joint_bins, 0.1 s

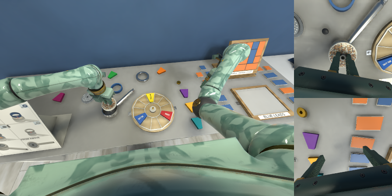R joints 45 1 40 85 88 155 52, 472 -451 921, 1 0 -100, 29 -96 1, 110. L joints 78 42 -93 110 102 -96 77, 420 175 912, 0 -1 -100, -37 -93 1, 17. Torso joints 373. Base. Camera 122 -9 1395, 52 -7 -85, -12 -99 0

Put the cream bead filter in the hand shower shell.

128 128 128 127 129 127 129 255 126 129 127 130 126 129 128 34 128 128 128 128
